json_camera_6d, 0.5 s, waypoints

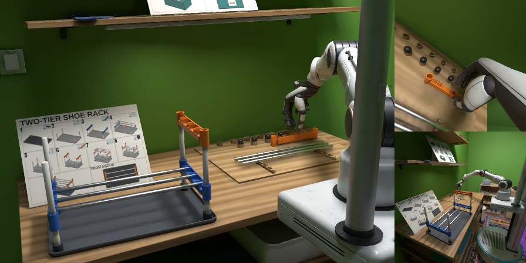R 434 -32 1809, 4 96 27, -40 -24 88, 35, tips 21 38 176, 34 95 178, 9 95 178, -14 57 94, -30 56 85. Base. Camera 602, -4 -96 -29
{"arm": {"position": [0.434, -0.032, 1.809], "rotation": [-0.915, 0.142, -0.377, -0.402, -0.236, 0.885], "gripper": 0.035, "thumb": [0.021, 0.038, 0.176], "index": [0.034, 0.095, 0.178], "middle": [0.009, 0.095, 0.178], "ring": [-0.014, 0.057, 0.094], "little": [-0.030, 0.056, 0.085]}, "base": [0.000, 0.000, 0.000]}

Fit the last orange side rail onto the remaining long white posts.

{"arm": {"position": [0.436, -0.021, 1.817], "rotation": [-0.920, 0.149, -0.362, -0.389, -0.255, 0.885], "gripper": 0.035, "thumb": [0.021, 0.038, 0.177], "index": [0.034, 0.094, 0.178], "middle": [0.009, 0.095, 0.178], "ring": [-0.014, 0.057, 0.094], "little": [-0.030, 0.056, 0.084]}, "base": [0.000, 0.000, 0.000]}
